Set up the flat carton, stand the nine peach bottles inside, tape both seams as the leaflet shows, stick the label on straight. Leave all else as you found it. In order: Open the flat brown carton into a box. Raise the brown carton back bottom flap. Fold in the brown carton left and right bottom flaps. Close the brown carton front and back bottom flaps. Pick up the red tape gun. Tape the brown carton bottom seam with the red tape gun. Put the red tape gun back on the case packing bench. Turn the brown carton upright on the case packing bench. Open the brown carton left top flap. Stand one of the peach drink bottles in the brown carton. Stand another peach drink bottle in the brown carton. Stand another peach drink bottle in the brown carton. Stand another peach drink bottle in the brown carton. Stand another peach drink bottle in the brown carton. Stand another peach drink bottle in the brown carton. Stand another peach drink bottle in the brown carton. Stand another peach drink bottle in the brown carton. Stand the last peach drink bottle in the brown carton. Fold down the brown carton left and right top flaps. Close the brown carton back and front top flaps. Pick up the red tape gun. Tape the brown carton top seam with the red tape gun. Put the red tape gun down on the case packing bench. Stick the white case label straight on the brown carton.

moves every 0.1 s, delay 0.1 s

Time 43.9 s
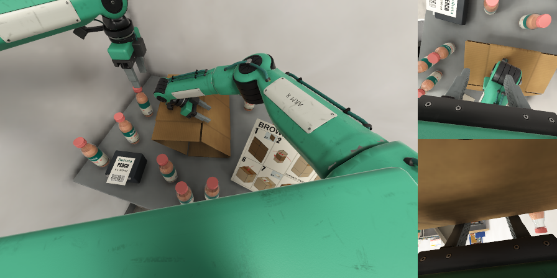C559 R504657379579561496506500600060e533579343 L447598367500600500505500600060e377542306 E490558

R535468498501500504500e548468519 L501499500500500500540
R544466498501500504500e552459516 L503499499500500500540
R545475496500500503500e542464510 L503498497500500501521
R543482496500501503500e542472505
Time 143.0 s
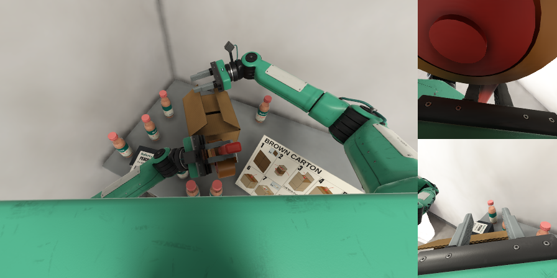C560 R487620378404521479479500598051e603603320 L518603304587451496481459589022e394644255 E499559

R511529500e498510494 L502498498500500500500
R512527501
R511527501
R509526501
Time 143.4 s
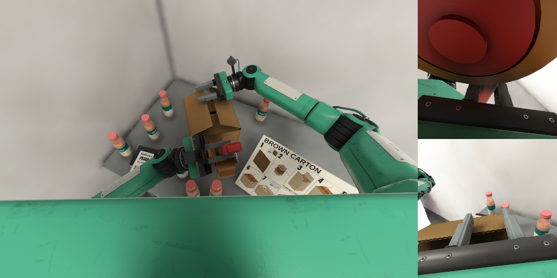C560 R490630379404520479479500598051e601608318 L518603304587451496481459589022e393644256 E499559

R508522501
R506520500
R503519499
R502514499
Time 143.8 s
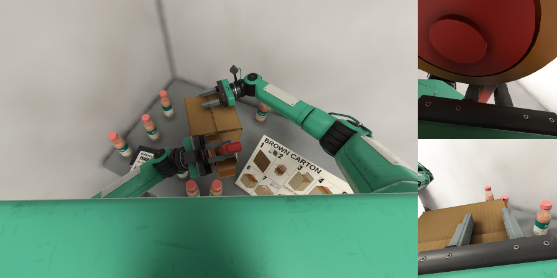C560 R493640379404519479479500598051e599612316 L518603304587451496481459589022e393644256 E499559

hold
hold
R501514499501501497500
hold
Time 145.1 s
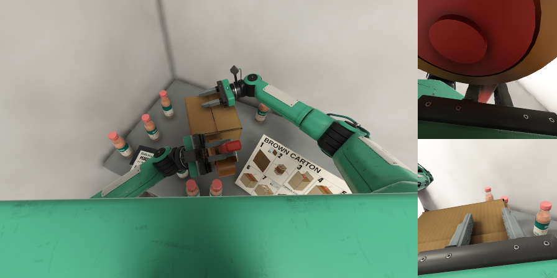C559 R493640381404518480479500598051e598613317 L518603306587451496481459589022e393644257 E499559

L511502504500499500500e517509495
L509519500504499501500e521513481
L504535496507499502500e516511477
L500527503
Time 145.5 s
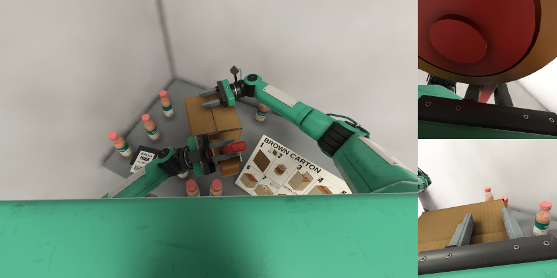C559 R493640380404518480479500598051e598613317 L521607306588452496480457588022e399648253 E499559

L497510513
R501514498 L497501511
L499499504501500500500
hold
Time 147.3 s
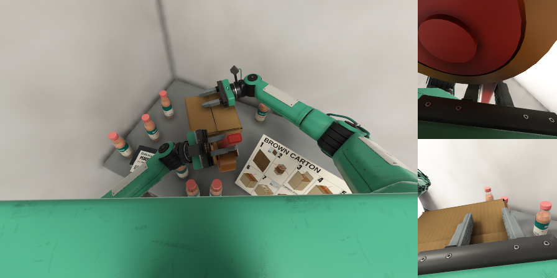C559 R493640381404518480479500598051e598613317 L520606312588452496481457588023e401648256 E499559

L497474510499500499500
L495477517494500499500
L494482521492500498500e506501507
L494485522492499497500e512505500
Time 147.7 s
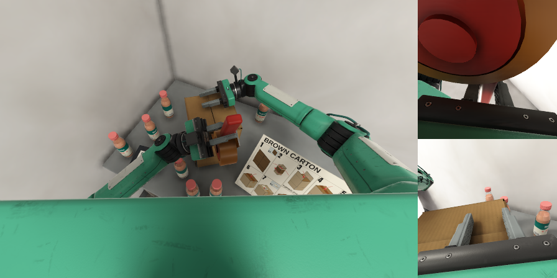C559 R493640381404518480479500598051e598613317 L519596317587451500481466592023e400646261 E499559

L494488523492499497500e512505501
L494489524491500498500e509502505
L494490525490500498500e508502505
L494491524491499498500e509502505
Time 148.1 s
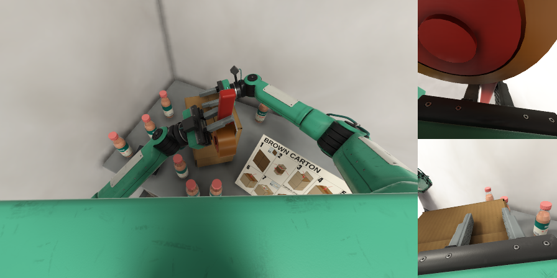C559 R493640381404518480479500598051e598613317 L517591326585448509479484597023e405648261 E499559

L494493525490499497500
L494495525489500497500
L493497525489500497500e504500507
L493498525489500497500e507502505
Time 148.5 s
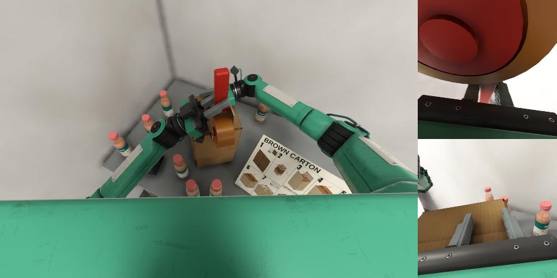C559 R493640381404518480479500598051e598613317 L514589337583447519479502598023e407648264 E499559

L494499525490499498500e506501506
L494499525490499498500e506500506
L494500525490499498500e506500505
L494501524490499498500
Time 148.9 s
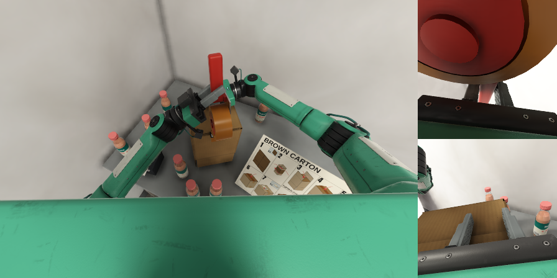C559 R493640381404518480479500598051e598613317 L512588347580448529480523595023e409649266 E499559

L494503524490499498500
L494504524490499498500e502499508
L494505524490500498500e505500506
L494506524491500498500e502498509
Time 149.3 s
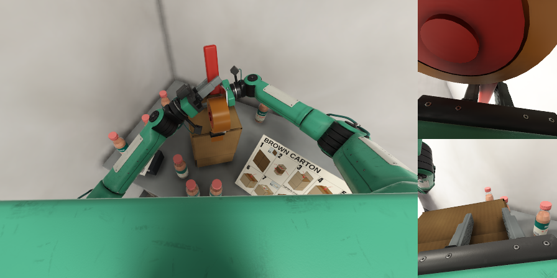C559 R493640381404518480479500598051e598613317 L510590357578452539481541589023e410648269 E499559

L494504528494499499500e501496514
L492503533497499499500e503495518
L491503537499499500500e507495520
L492504536498500500500e512497517
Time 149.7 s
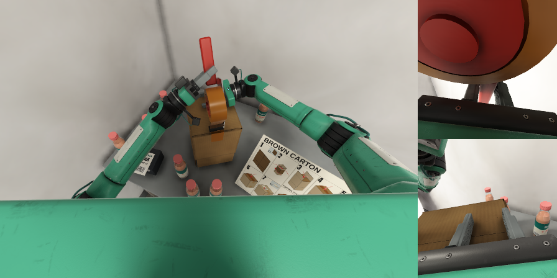C559 R493640381404518480480500598051e598614317 L507592368577454545482552584023e410646275 E499559

L495504522
L498502507
hold
hold
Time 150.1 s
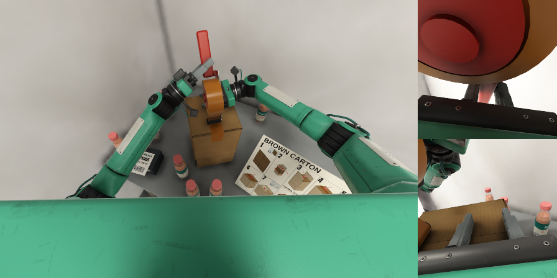C559 R493640380404517480480500598051e598614316 L505592378576455546482555582023e413645280 E499559

R508504503501499496500e504492504 L500499499
R518497510500499496500e507486507 L500497499
R528495522496500496500 L500497499
R533495530490502496500 L501498498
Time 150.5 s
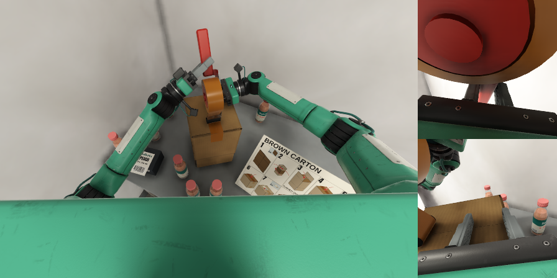C560 R499640383404520479479502598051e600611316 L505591378576455546482554582022e412644279 E499559

R530500524487503496500
R522506513486503496500
R512511504487503497500e490504501
R505513498490502498500
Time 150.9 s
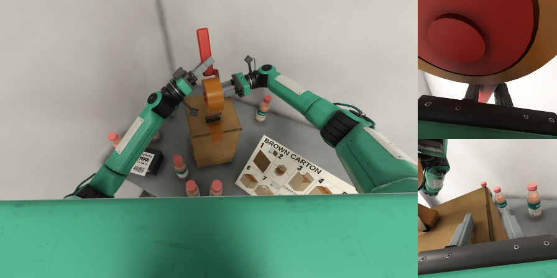C560 R510641392405521479484523596051e598607320 L505591377577455546482553583022e412644279 E499559

R502513492494501498500
R502514489 L499500502
L496501516498500500500
R501513493 L493503531497500499500
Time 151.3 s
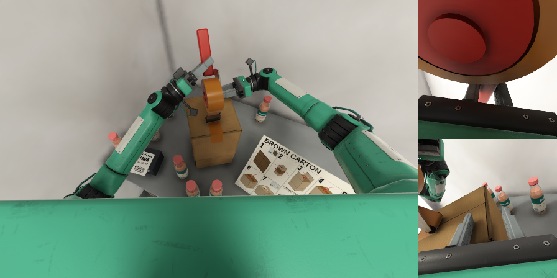C560 R511642392404518479486531594050e598609319 L505591379577455546482554582022e412644280 E499559

L491503538496500499500
L491504539495500499500
L491504539496499499500
L491504539496499499500e516491522
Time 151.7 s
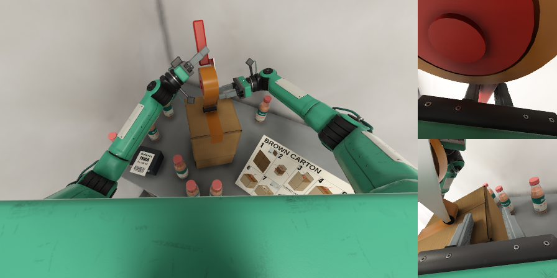C560 R511642391404518479485532594051e598609319 L501593395576458549483560578022e414640289 E499559

L491505539496500499500e517490522
L491505539496500499500e514486524
L491505539496500499500e512484525
L491506537495500499500e512483525
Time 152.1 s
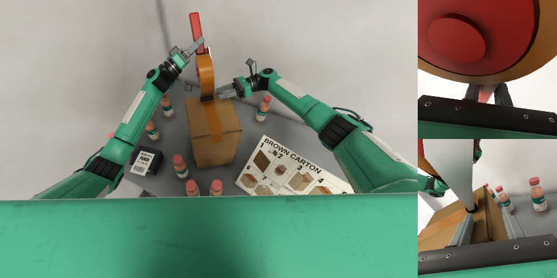C560 R511642391404518479485532594051e598609319 L497595413575460552484566573022e420635298 E499559

L492511536491500498500
L491517537487499497500
L491517536483499496500e512483520
L493516534482500496500
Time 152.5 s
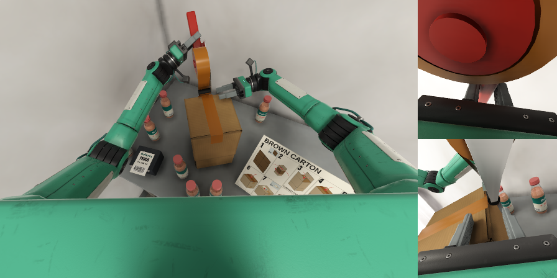C560 R511642391404517479485532594051e598609318 L494601428574465557486575564022e424628308 E499559

L496516526484500496500
L497518517487500497500
L497520513489500498500
L497519512489500498500
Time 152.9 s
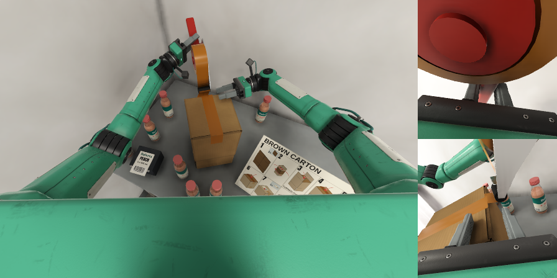C560 R511642391404517479485532594051e598609318 L491611440573476564491589544022e427622314 E499559

L498519509489500497500
L499519506489500497500
L500518504488500498500
L499517502489500498500
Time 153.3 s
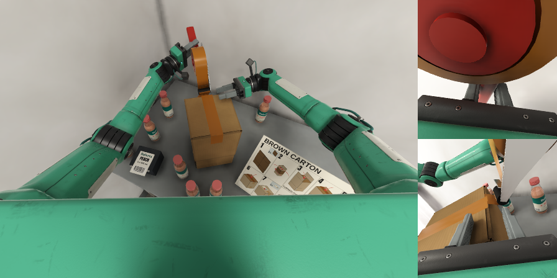C560 R511642391404517479485532594051e598609318 L490620444572483567494595530022e429619316 E499559

L500511497493500498500
L502504491
L502502490
L501503493499500500500
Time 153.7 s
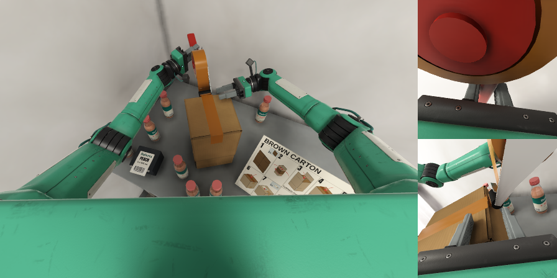C560 R511642391404517479485532594051e598609318 L491624443571488569495597523022e428620315 E499559

L501502496
hold
hold
hold
L501507498
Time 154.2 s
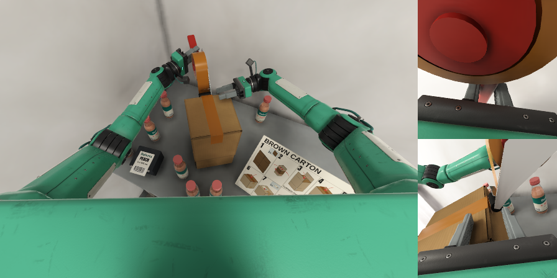C560 R511642391404517479485532594051e598609318 L491625442572487569495597523022e427622314 E499559

L501516498
L501519498
L501514498499500499500
L502497493505500501500
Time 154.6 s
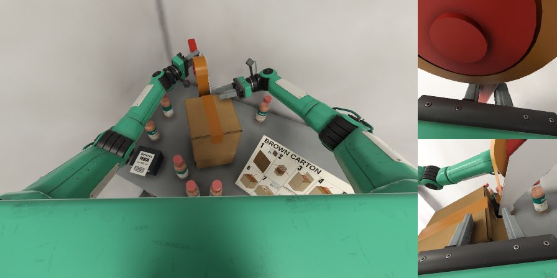C560 R511642391404517479485532594051e598609318 L491631441572487569495597524022e430622314 E499559

L503479487512500503500
L503472483515500503500
L503472481516500503500e497509492
L504473479516500504500
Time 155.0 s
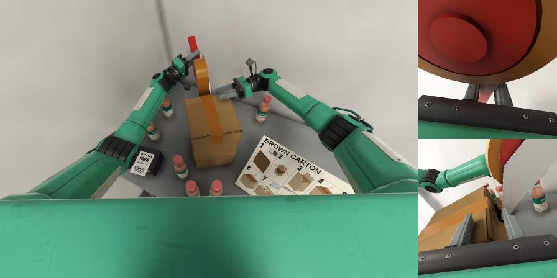C560 R511642391404517479485532594051e598609318 L492625437572478566491591540022e431626310 E499559

L505474478516500504500
L505476476516500503500
L505477475516500503500
L506480475515500503500
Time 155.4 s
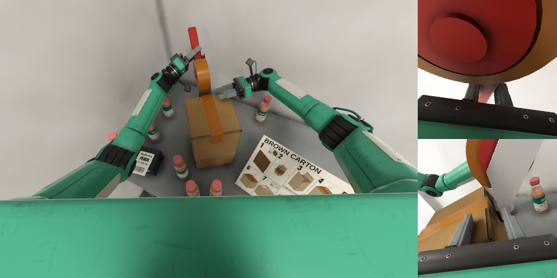C560 R511642391404517479485532594051e598609318 L494614428574466558486576563022e430631305 E499559

L505482476514500503500
L505485477513500502500
R500513495 L504488481511500502500
L500493501
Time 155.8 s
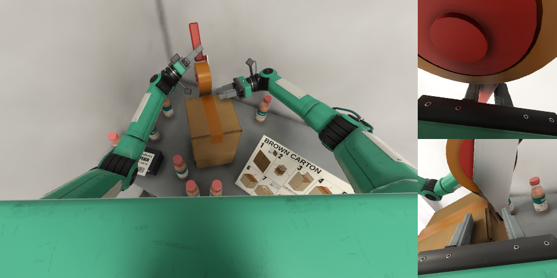C560 R511642391404517479485532594051e598609318 L496606417576457549482558580022e431635300 E499559

L496497519497501499500
L496499517
L498499507
hold
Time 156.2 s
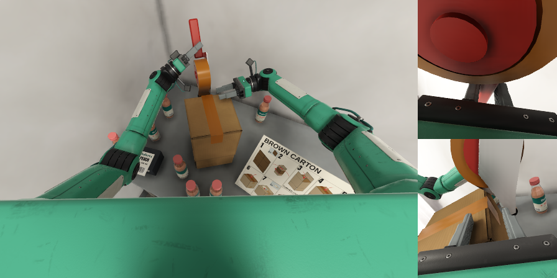C560 R511642391404517479485532594052e598609318 L495605421577456547482556581022e432632304 E499559

L500498499
hold
hold
L500499499
L500500499
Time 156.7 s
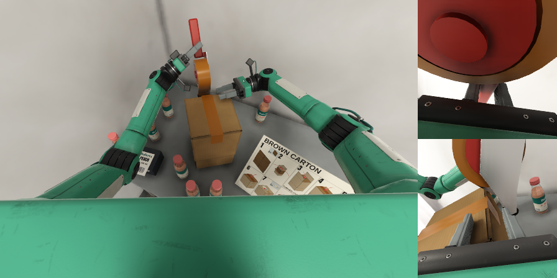C560 R511642391404517479485532594051e598609318 L495605421577456547482556581022e432632304 E499559

hold
hold
hold
R500505498 L496493517493500498500
R500496501 L492486533488500497500
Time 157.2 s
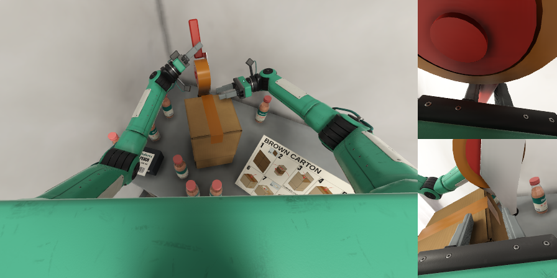C560 R511642391404517479485532594051e598609318 L495605421577456547482556581022e432632304 E499559

R506481503 L493473530488500497500e492474525
R512465500502498498500 L494466515491499500500
R510454487502491498500 L488476492498498511500
R505454472502483498500e504477513 L481495474506498523500
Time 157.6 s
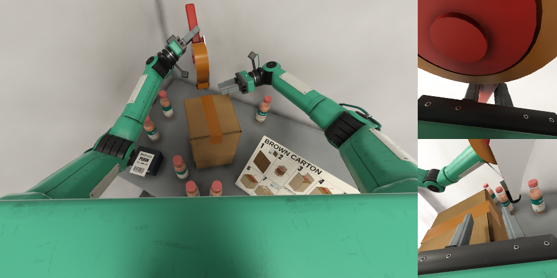C560 R514635391405521478485531594051e602605317 L492596432575462554483568571022e428624311 E499559

R503469456502479498500e507483506 L475506468509499528500
R505486442501477499500e512494497 L474508469510501528500
R509494436501477499500e514499493 L477509469511503528500
R511494435500478499500e513501492 L479508469511504528500
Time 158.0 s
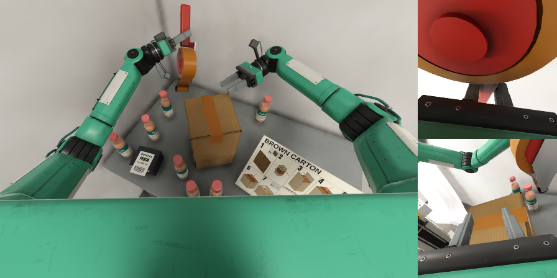C560 R517622378414524456463530588051e609599319 L485596423583483553462551577022e403620307 E499559

R511494434500478500500e511502492 L478507468512506528500
R510495434500477500500e509502493 L476509467512507528500
R509494436499477500500e507501495 L475509468512509527500
R509494436499477501500e505502495 L475509468512511527500
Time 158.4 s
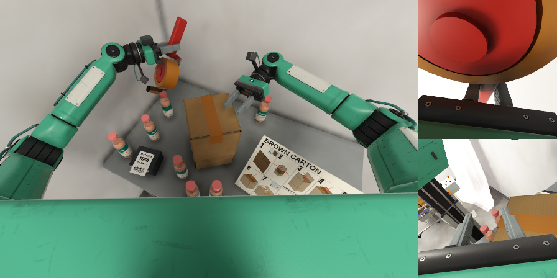C560 R521619346436525427434530569051e616599314 L473601408588513545453513587022e382610301 E499559

R511494436499477501500e504503495 L475509468512512526500
R512494436498477501500e502504496 L477508470511512524500
R512494437497478501500e500505497 L486505481506508515500
R511494442497479501500e499506497 L495500492502504506500
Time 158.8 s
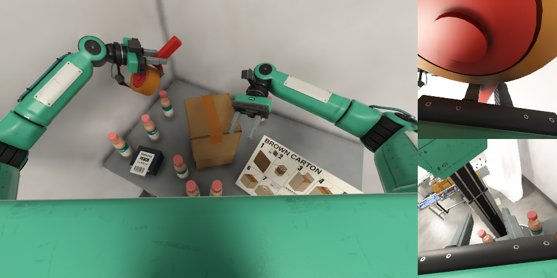C560 R526616319464524410415530542051e620600311 L462605395585538536470481593022e370600296 E499559

R507496464498487501500
R503498488499495501500
R501500498
L500499499500500502500
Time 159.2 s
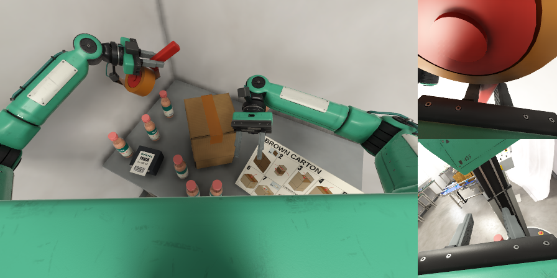C560 R529615303482521404408530524051e620601310 L461605394585542533474478594022e369599296 E499559

hold
hold
hold
hold
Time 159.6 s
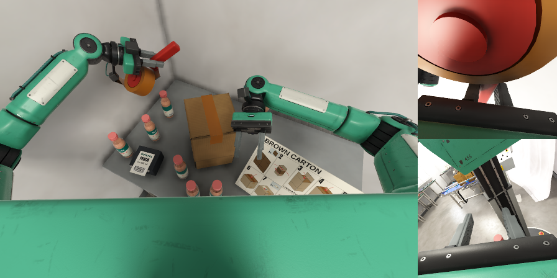C560 R529615303482521404408530524051e620602310 L461605394584542533474478594022e369599296 E499559

L501499498
R500500499 L501498497
L501498497
hold
hold
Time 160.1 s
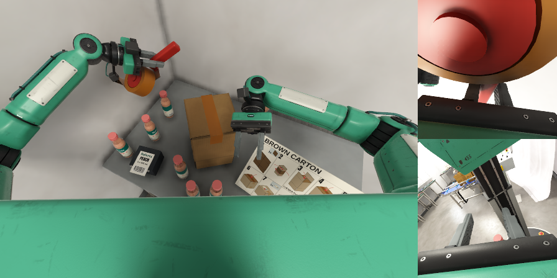C560 R529615303482520404408530524051e620602310 L461605394584542533474478594022e369599296 E499559

B500499496
B499496485
B497491469
B496486454
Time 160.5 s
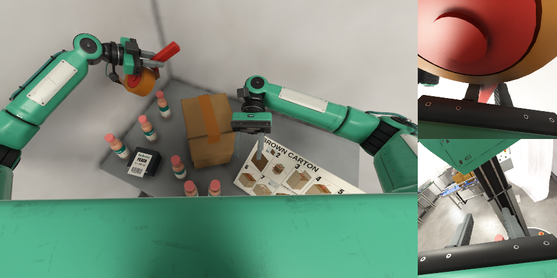C560 R529615303482521404408531524051e620602311 L461606394584542533474478594022e369599294 E499559

B496483442
B495481435
B494480433
B494481437
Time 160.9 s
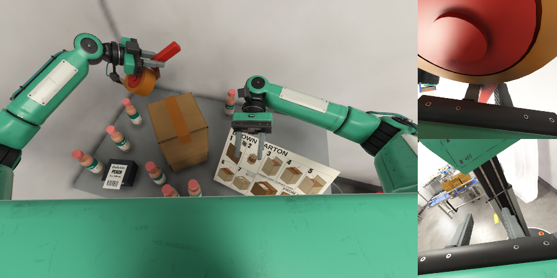C560 R529615303482520404408530524051e616602313 L461605393584542533474478594022e365599292 E499559

B495484443
B496487454
B498491468
B499495485
